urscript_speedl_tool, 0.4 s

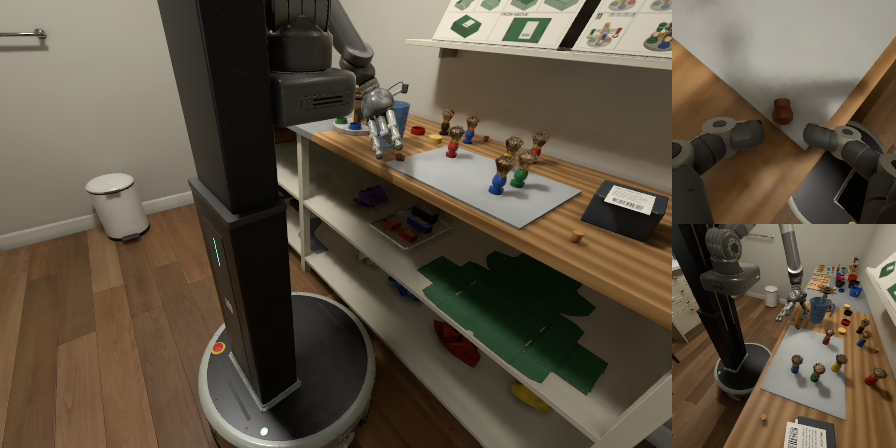R 199 318 948, 50 84 -22, -28 -9 -96, 34, tips 0 -29 158, 30 124 157, 0 27 160, -30 125 157. Base. Camera 1226, 2 55 84, 100 -3 0

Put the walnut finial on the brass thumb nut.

speedl(in_tool([-0.010, -0.002, 0.014, 0.00, 0.00, 0.00]), a=5)
rq_move(198)
set_thumb([0.000, 0.000, 0.000])
set_index([0.000, 0.000, 0.000])
set_middle([0.000, 0.000, 0.000])
set_ring([0.000, 0.000, 0.000])
set_base([0.000, 0.000, 0.000])
